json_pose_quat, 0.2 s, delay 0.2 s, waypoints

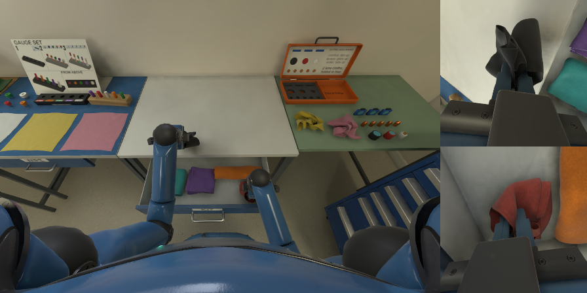R 365 -146 706, 10 0 -99, 99 0 10, 12. L 550 171 895, 55 0 -83, -83 0 -55, 13. Base. Head 0 56. Camera 101 0 1499, 56 0 -83, 0 -100 0
{"right": {"position": [0.365, -0.146, 0.706], "rotation": [0.035, 0.706, 0.707, 0.037], "gripper": 0.012}, "left": {"position": [0.550, 0.171, 0.895], "rotation": [0.203, -0.676, 0.678, -0.206], "gripper": 0.013}, "base": [0.000, 0.000, 0.000], "head": [-0.001, 0.978]}

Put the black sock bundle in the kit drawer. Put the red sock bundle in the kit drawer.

{"right": {"position": [0.361, -0.146, 0.706], "rotation": [0.034, 0.705, 0.707, 0.036], "gripper": 0.022}, "left": {"position": [0.551, 0.172, 0.896], "rotation": [0.202, -0.673, 0.679, -0.209], "gripper": 0.009}, "head": [-0.016, 0.976]}
